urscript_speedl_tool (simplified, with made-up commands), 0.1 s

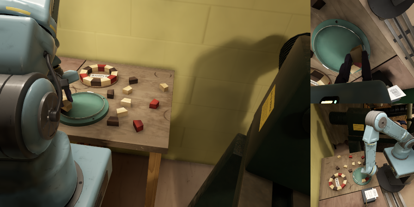R -271 444 593, 21 96 -15, -58 0 -81, 24. Camera 513, 5 58 81, 100 -8 0

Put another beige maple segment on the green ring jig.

speedl(in_tool([-0.015, -0.009, 0.040, 0.00, 0.00, 0.00]), a=5)
rq_move(254)
